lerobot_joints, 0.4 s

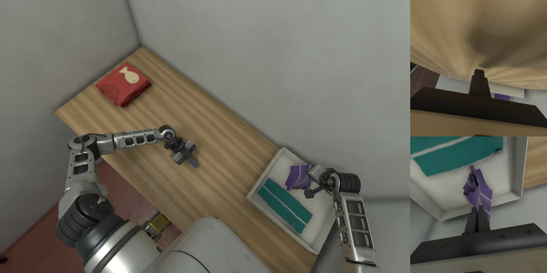R joints 87 37 -93 69 -101 72 -140, 615 -254 932, 29 -3 -96, 10 99 0, 3. L joints 21 55 -46 101 -77 57 105, 367 155 805, -1 -76 -65, 100 0 0, 0. Torso joints 418. Base. Camera 224 61 1653, 31 16 -94, 63 -77 8
{"right_j1.pos": 87.0, "right_j2.pos": 36.6, "right_j3.pos": -92.6, "right_j4.pos": 68.5, "right_j5.pos": -101.3, "right_j6.pos": 71.6, "right_j7.pos": -139.9, "right_grip.pos": 3, "left_j1.pos": 21.0, "left_j2.pos": 55.2, "left_j3.pos": -45.6, "left_j4.pos": 100.8, "left_j5.pos": -77.2, "left_j6.pos": 57.1, "left_j7.pos": 104.5, "left_grip.pos": 0, "t1.pos": 417.6, "forward.pos": 0.0, "left.pos": 0.0, "turn_left.pos": 0.0}

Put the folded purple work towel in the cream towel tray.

{"right_j1.pos": 87.0, "right_j2.pos": 38.0, "right_j3.pos": -93.1, "right_j4.pos": 71.6, "right_j5.pos": -103.4, "right_j6.pos": 70.0, "right_j7.pos": -137.5, "right_grip.pos": 3, "left_j1.pos": 21.0, "left_j2.pos": 55.2, "left_j3.pos": -45.6, "left_j4.pos": 100.8, "left_j5.pos": -77.2, "left_j6.pos": 57.1, "left_j7.pos": 104.5, "left_grip.pos": 1, "t1.pos": 417.6, "forward.pos": 0.0, "left.pos": 0.0, "turn_left.pos": 0.0}
